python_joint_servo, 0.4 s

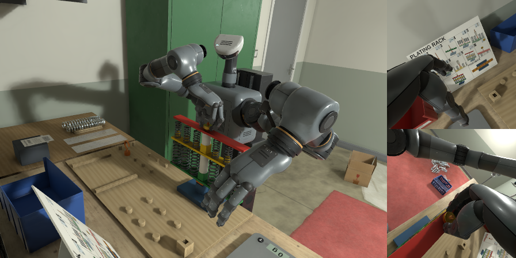R joints 107 18 -53 83 119 -77 -23, 375 241 1194, 1 -1 -100, -45 89 -1, 22, tips 16 27 123, 25 65 125, 6 64 125, -13 40 65. L joints 36 88 -1 78 98 -85 6, 560 533 1173, 0 -26 -97, -100 1 0, 96, tips 17 13 122, 29 -106 123, 6 -107 125, -18 -107 121. Torso joints 618. Camera 898 809 1486, -59 -72 -38, -79 61 6
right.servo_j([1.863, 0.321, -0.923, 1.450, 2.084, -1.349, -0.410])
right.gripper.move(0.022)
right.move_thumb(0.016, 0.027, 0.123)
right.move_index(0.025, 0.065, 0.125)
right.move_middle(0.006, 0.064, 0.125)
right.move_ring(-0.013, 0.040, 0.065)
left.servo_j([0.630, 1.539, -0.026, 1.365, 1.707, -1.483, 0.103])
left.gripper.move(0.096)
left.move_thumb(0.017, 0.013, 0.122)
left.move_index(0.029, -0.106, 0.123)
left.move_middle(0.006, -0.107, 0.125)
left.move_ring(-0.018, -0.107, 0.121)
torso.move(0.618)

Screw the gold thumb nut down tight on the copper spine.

right.servo_j([2.043, 0.534, -1.162, 1.794, 1.786, -1.065, 0.556])
right.gripper.move(0.006)
right.move_thumb(0.019, 0.048, 0.117)
right.move_index(0.024, 0.053, 0.121)
right.move_middle(0.006, 0.055, 0.121)
right.move_ring(-0.013, 0.040, 0.061)
left.servo_j([0.631, 1.539, -0.027, 1.364, 1.707, -1.483, 0.103])
